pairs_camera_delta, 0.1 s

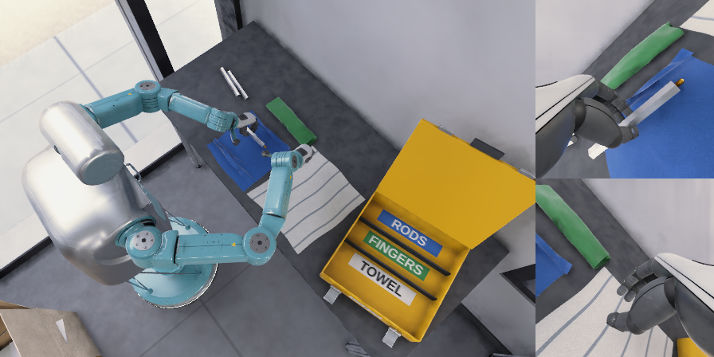R 121 -58 1361, 5 38 92, 67 -69 25, 30, tips 15 24 125, 21 69 125, 4 69 125. L -76 -185 1476, 4 39 92, -72 65 -24, 15, tips 16 -37 124, 22 -67 126, 4 -68 124. Base. Camera 1339, -4 -39 -92

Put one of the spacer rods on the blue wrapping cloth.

R: position x=+0 y=+0 z=+0 grip=+1 thumb thumb_x=+0 thumb_y=+0 thumb_z=+0 index index_x=+0 index_y=+0 index_z=+0 middle middle_x=+0 middle_y=+0 middle_z=+0 | L: position x=+10 y=+18 z=+5 rotation rx=+0.0 ry=+0.2 rz=+0.0 grip=-15 thumb thumb_x=+2 thumb_y=-14 thumb_z=-5 index index_x=-1 index_y=+11 index_z=-3 middle middle_x=+0 middle_y=+2 middle_z=-1 | base forward=+0 left=+0 turn_left=+0.0
